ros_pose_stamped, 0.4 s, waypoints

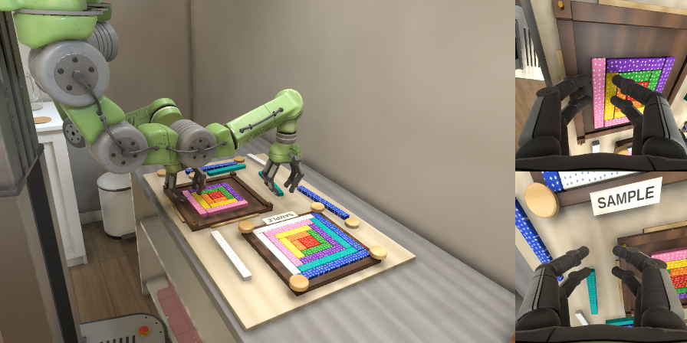R 587 -12 78, 0 0 -100, -100 -7 0, 34, tips 18 -25 147, 18 25 146, -18 25 147, -18 -25 146. L 319 64 52, 24 6 -97, 94 22 25, 30, tips 18 23 146, 18 -23 146, -18 -23 146, -18 23 147. Base. Camera 197 -941 594, 29 86 -42, 95 -29 5
right_pose: {position: {x: 0.5874, y: -0.0115, z: 0.0782}, orientation: {x: -0.731, y: 0.682, z: 0.002, w: 0.000}}
right_gripper: {position: 0.0336}
right_thumb: {thumb_x: 0.0184, thumb_y: -0.0246, thumb_z: 0.1465}
right_index: {index_x: 0.0184, index_y: 0.0249, index_z: 0.1465}
right_middle: {middle_x: -0.0184, middle_y: 0.0246, middle_z: 0.1465}
right_ring: {ring_x: -0.0184, ring_y: -0.0247, ring_z: 0.1464}
left_pose: {position: {x: 0.3189, y: 0.0636, z: 0.0525}, orientation: {x: 0.618, y: 0.777, z: 0.099, w: 0.075}}
left_gripper: {position: 0.0300}
left_thumb: {thumb_x: 0.0184, thumb_y: 0.0229, thumb_z: 0.1461}
left_index: {index_x: 0.0184, index_y: -0.0232, index_z: 0.1462}
left_middle: {middle_x: -0.0184, middle_y: -0.0233, middle_z: 0.1463}
left_ring: {ring_x: -0.0184, ring_y: 0.0232, ring_z: 0.1465}
base: {forward: 0.0000, left: 0.0000, turn_left: 0.000}

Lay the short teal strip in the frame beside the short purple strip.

right_pose: {position: {x: 0.5899, y: 0.0034, z: 0.0789}, orientation: {x: -0.731, y: 0.682, z: 0.001, w: 0.000}}
right_gripper: {position: 0.0339}
right_thumb: {thumb_x: 0.0184, thumb_y: -0.0249, thumb_z: 0.1466}
right_index: {index_x: 0.0184, index_y: 0.0253, index_z: 0.1466}
right_middle: {middle_x: -0.0184, middle_y: 0.0249, middle_z: 0.1466}
right_ring: {ring_x: -0.0184, ring_y: -0.0250, ring_z: 0.1465}
left_pose: {position: {x: 0.3652, y: 0.0880, z: 0.0677}, orientation: {x: 0.476, y: 0.874, z: 0.065, w: 0.070}}
left_gripper: {position: 0.0334}
left_thumb: {thumb_x: 0.0184, thumb_y: 0.0239, thumb_z: 0.1460}
left_index: {index_x: 0.0184, index_y: -0.0249, index_z: 0.1462}
left_middle: {middle_x: -0.0184, middle_y: -0.0251, middle_z: 0.1463}
left_ring: {ring_x: -0.0184, ring_y: 0.0251, ring_z: 0.1461}
base: {forward: 0.0000, left: -0.0001, turn_left: 0.000}
